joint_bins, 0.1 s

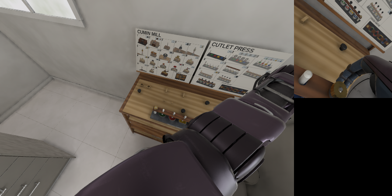R joints -20 93 -76 115 158 60 -4, 95 -486 123, 0 0 -100, 41 -91 0, 21, tips 13 22 104, 20 56 106, 5 55 104, -9 36 47, -18 36 43. Torso joints 917. Base. Head -30 57. Camera 109 -39 765, 47 -27 -84, -50 -87 0

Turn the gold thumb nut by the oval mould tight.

128 128 128 128 128 128 128 73 128 127 128 128 131 128 128 130 128 128 128 128 128 128 128 128 128 128 128 128 128
